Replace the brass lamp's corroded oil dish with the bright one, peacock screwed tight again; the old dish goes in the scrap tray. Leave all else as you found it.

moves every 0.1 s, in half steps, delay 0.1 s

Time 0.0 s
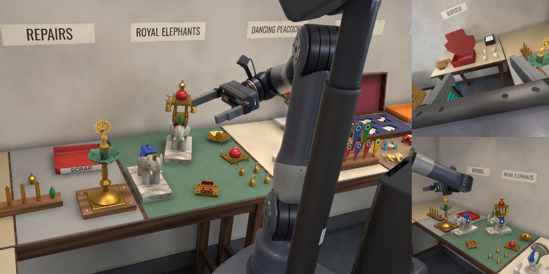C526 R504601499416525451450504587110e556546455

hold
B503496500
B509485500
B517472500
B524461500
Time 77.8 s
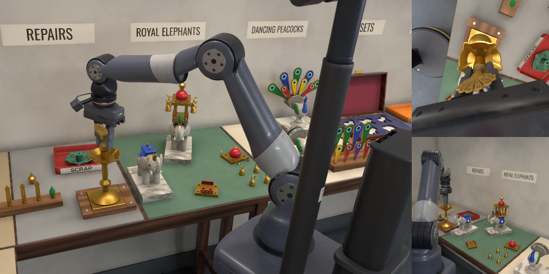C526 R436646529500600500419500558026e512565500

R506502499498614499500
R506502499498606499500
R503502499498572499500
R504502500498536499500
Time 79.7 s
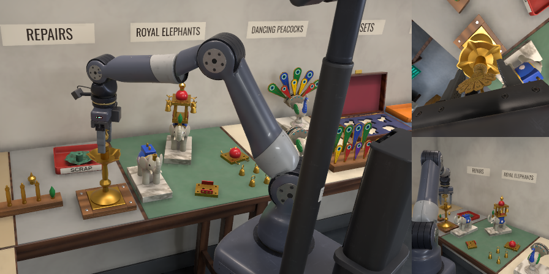C526 R436646529500600500503500600063e512565500

R503502502500444500500
R503502499500410500500
R503500499500398500500
R503498499500396500500
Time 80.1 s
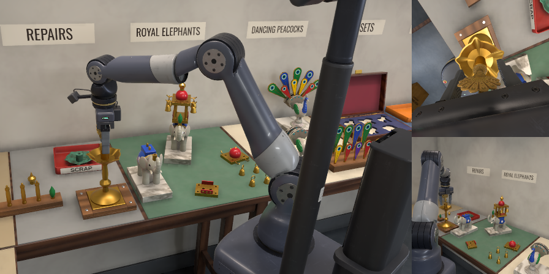C526 R436647529500600500456500590063e512565500

R502498501502396501500
R502498501502396501500
R503496499500394500500
R503496499500394500500
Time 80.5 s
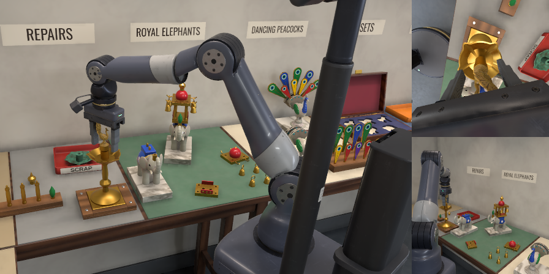C526 R436647529500600500409500541063e512565500

R502498501500398500500
R502498501500396500500
R503498499500394500500
R503498499499394502500
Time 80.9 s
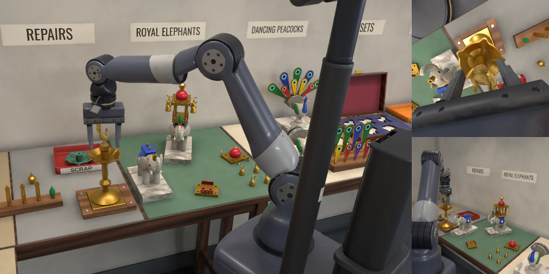C526 R436647529500600500407500464063e512565500

R503498499499396502500
R502498501502394501500
R502498501502396501500
R503498499502412501460
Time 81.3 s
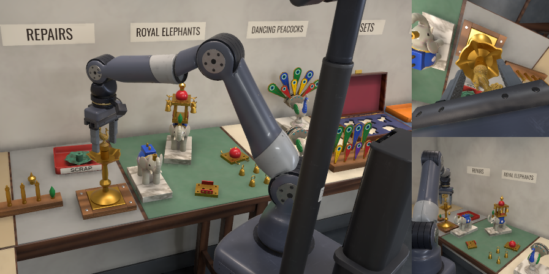C526 R436647529500600500461500408063e512565500

R503498499500452500460
R503498499500488500460
R502500501500500500466
hold
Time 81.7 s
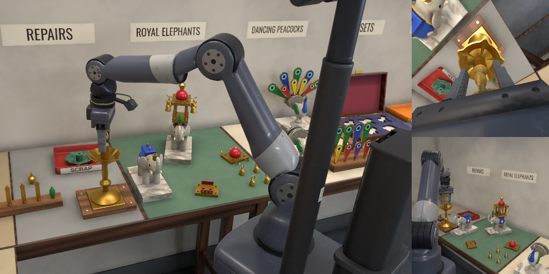C526 R436647529500600500501500400040e512565500

hold
hold
hold
R504498500500518500492
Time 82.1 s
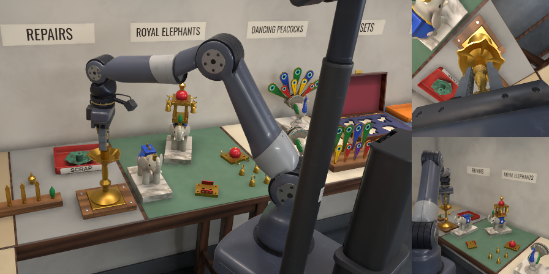C526 R436647529500600500501500400027e512565500

R504498500500564500500
R504498500500602500500
R504498500500614500500
R504498500498618499500
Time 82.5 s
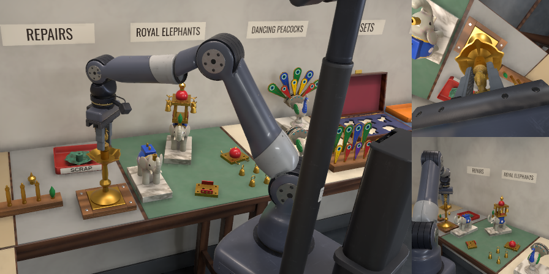C526 R436647529500600500459500409026e512565500

R504498500498618499500
R504498500500616500500
R504498500500618500500
R504498500498618499500
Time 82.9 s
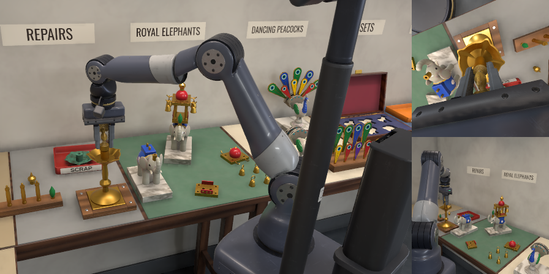C526 R436647529500600500403500475026e512565500

R504498500498618499500
R504498500500618500500
R504498500500616500500
R504498500498618499500
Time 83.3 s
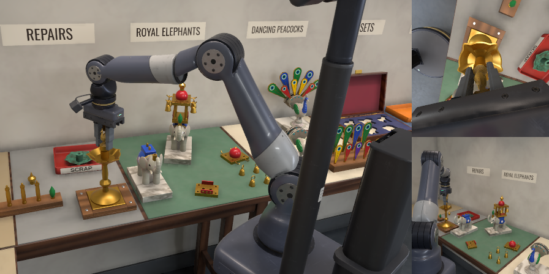C526 R436647529500600500426500568026e512565500

R504498500498618499500
R504498500498600499500
R504498500500564500500
R504498500500530500537
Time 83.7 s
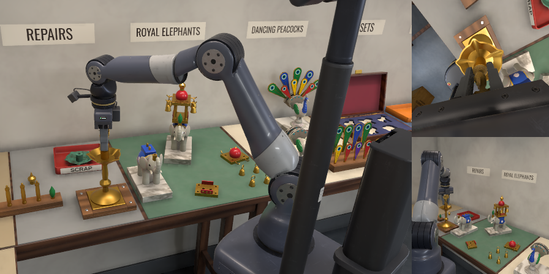C526 R436647529500600500496500600027e512565500

hold
R502498501500502500500
hold
hold
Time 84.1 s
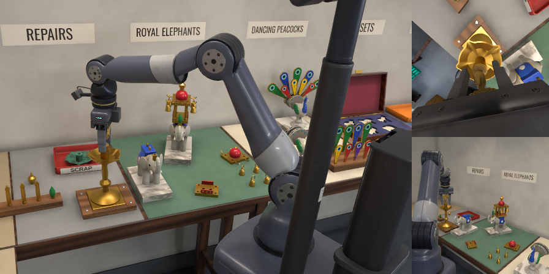C526 R436647529500600500504500600055e512565500

hold
R503498499500480500500
R503498499500436500500
R503498499500398500500
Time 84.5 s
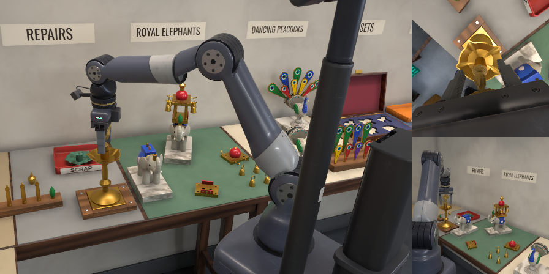C526 R436647529500600500491500600064e511565500

R503498499499384502500
R503498499501380503500
R503498502502380501500
R503498499502382501500
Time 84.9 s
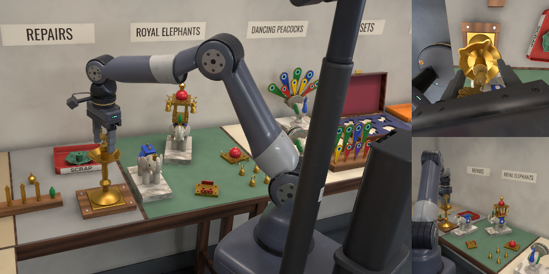C526 R436647529500600500418500557064e512565500

R503498499500384500500
R503498499500380500500
R502498501500382500500
R502498501502382501500
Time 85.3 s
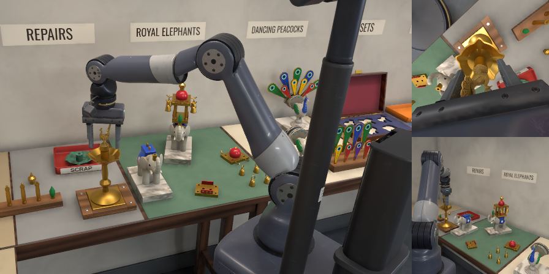C526 R436647529500600500402500482064e512565500

R504498500502382501500
R503498499500382500500
R503498499500382500500
R503500499500400500460
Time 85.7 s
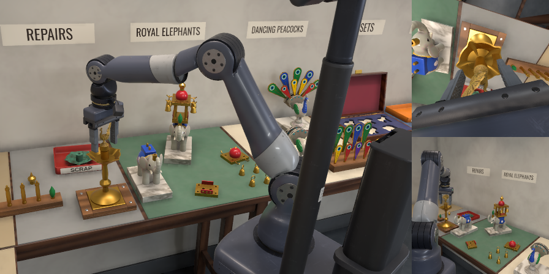C526 R436647529500600500452500412064e512565500

R503498499502446501460
R502498501500484500460
R503498502500498500466
hold
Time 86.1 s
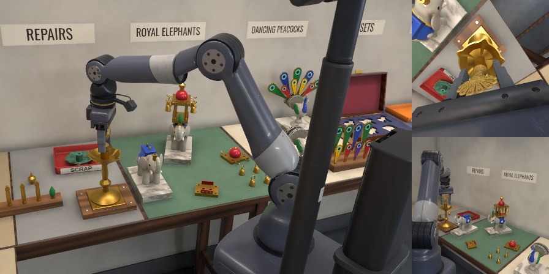C526 R436647529500600500498500400040e512565500

R503498499
hold
hold
R503498499500500500492
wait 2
R503498502500550500500
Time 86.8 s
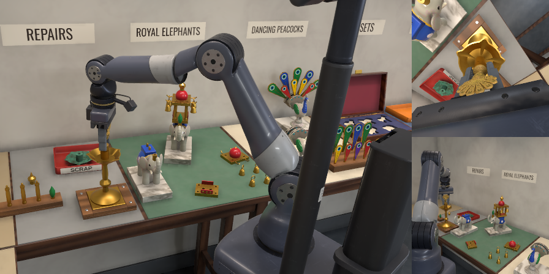C526 R436647529500600500498500400026e512565500

R503498502500598500500
R503498502500614500500
R503498502500616500500
R503498502500616500500
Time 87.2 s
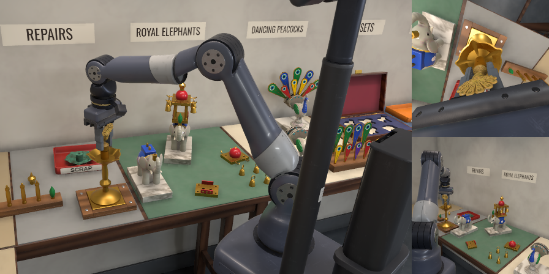C526 R436647529500600500443500418026e512565500

R503498502500616500500
R503498502499618502500
R504498500499618502500
R504498500498616499500
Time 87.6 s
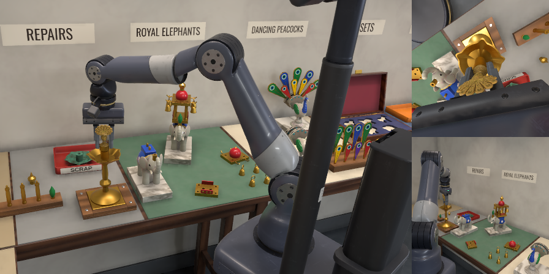C526 R436647529500600500400500492026e512565500

R503498502498614499500
R503498502500618500500
R503498502500616500500
R504498500500614500500
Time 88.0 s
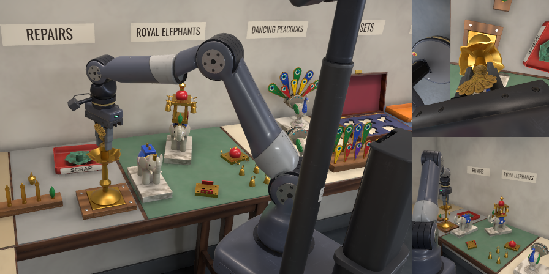C526 R436647529500600500431500572026e512565500

R504498500498610499500
R504498500498576499500
R504498500500536500537
R504498500500514500500
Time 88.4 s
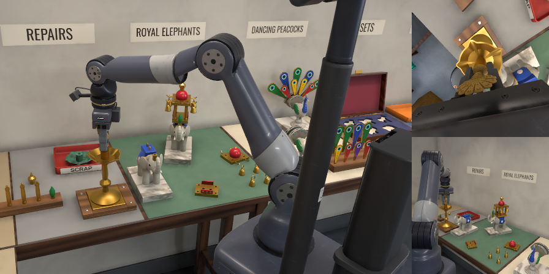C526 R436647529500600500500500600026e512565500

hold
hold
hold
hold
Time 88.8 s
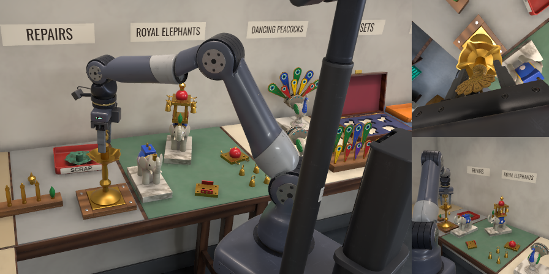C526 R436647529500600500504500600056e512565500

R502498501500492500500
R502498501500456500500
R503498499500416500500
R503498499502398501500
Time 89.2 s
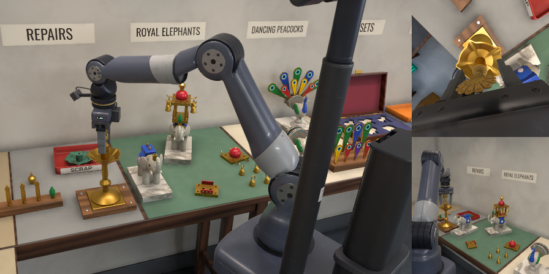C526 R436647529500600500481500598064e512565500

R503498499502394501500
R503498499500398500500
R503498499500396500500
R503498499500396500500
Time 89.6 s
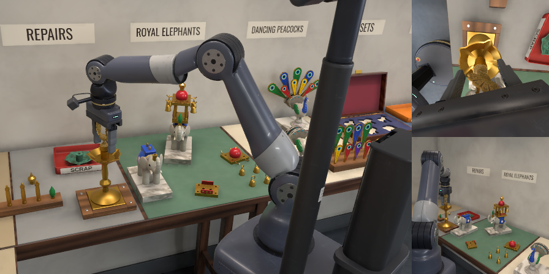C526 R436647529500600500417500556064e512565500

R503498499500394500500
R502498501500394500500
R503498502502396501500
R504498500501396503500
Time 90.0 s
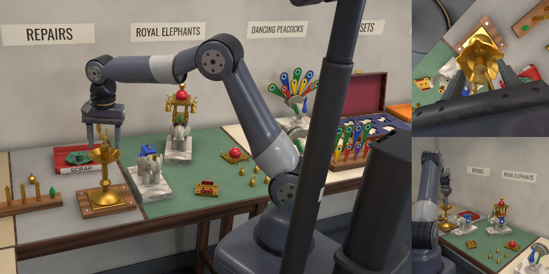C526 R436647529500600500401500490064e511565500

R503498499500394500500
R502498501500394500500
R503500499500398500500
R503498499502396501500
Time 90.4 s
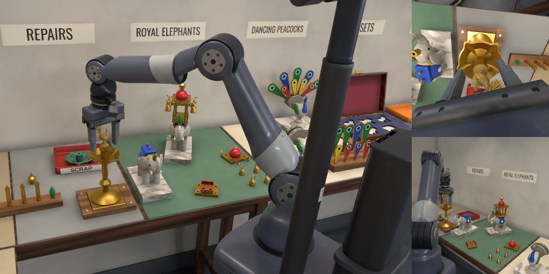C526 R436647529500600500446500416064e512565500

R503498499502402501460
R503498499500438500460
R502498501500478500460
R502498501500498500464
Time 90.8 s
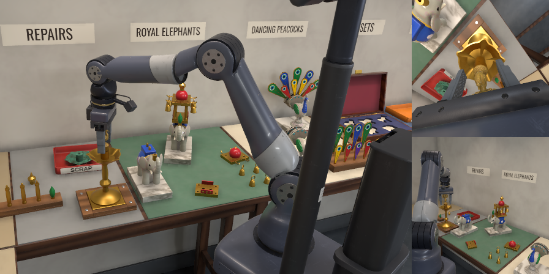C526 R436647529500600500498500400055e512565500

hold
hold
hold
hold
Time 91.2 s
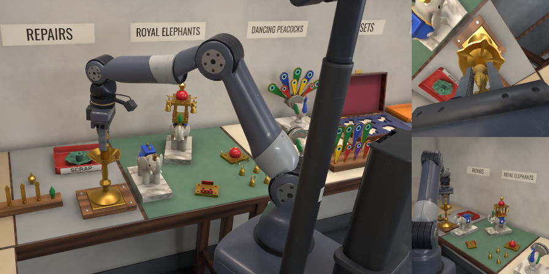C526 R436647529500600500499500400027e511565500

R504498500500508500500
R504498500500550500492
R504500500500594500500
R504500500500612500500
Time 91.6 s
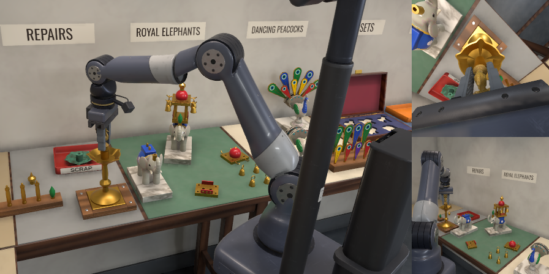C526 R436647529500600500463500407026e512565500

R504500500498614499500
R504500500498618499500
R504500500500618500500
R504500500500618500500
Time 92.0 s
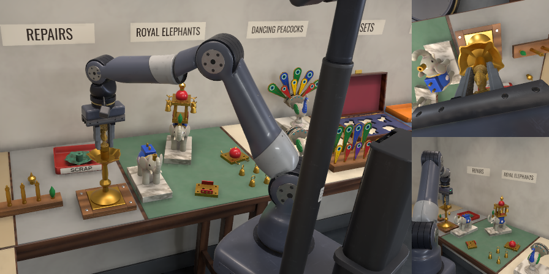C526 R436647529500600500409500459026e511565500

R504500500500616500500
R504500500498616499500
R504500500497616501500
R504500500500616500500
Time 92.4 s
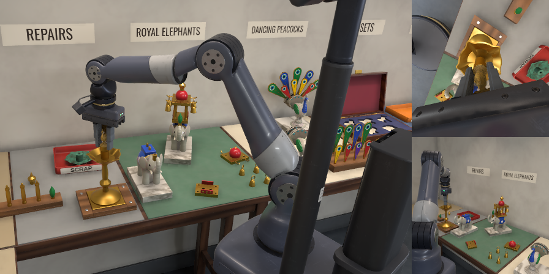C526 R436647529500600500410500544026e512565500

R504500500500618500500
R504500500498616499500
R504500500498612499500
R504500500500578500500
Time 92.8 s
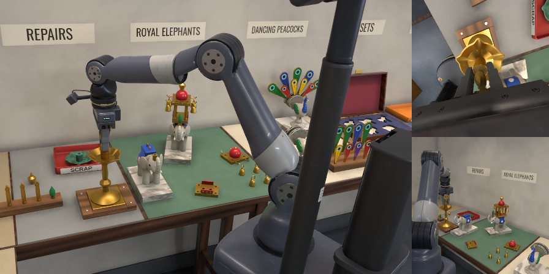C526 R436647529500600500477500597027e512565500

R504498500500536500537
R504498500500512500500
R502498501500504500500
R502498501
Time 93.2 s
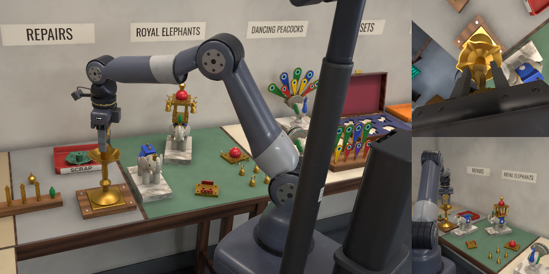C526 R436647529500600500504500600043e512565500

hold
R503498499
R503498499500492500500
R503498499500450500500
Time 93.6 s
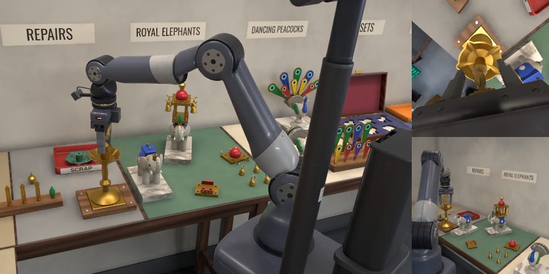C526 R436647529500600500503500600063e512565500

R503498499500404500500
R503498499500384500500
R502498501499380502500
R502498501501382503500
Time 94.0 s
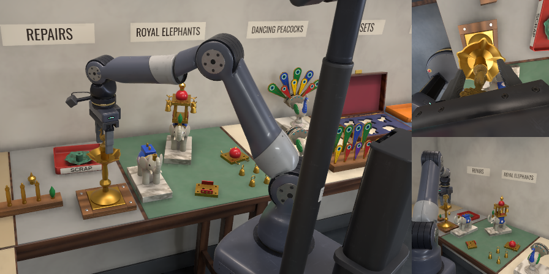C526 R436647529500600500430500571064e511565500

R503498499502380501500
R503498499502382501500
R502500501500382500500
R504498500500380500500
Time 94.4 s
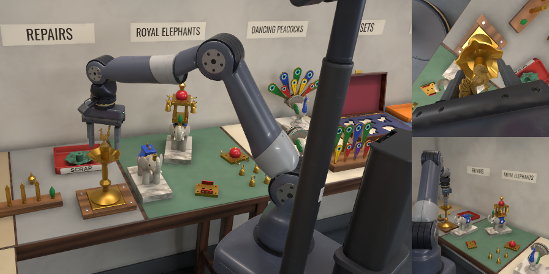C526 R436647529500600500400500500064e512565500

R503498499500382500500
R503498499502382501500
R502500501502382501500
R503498499500382500500
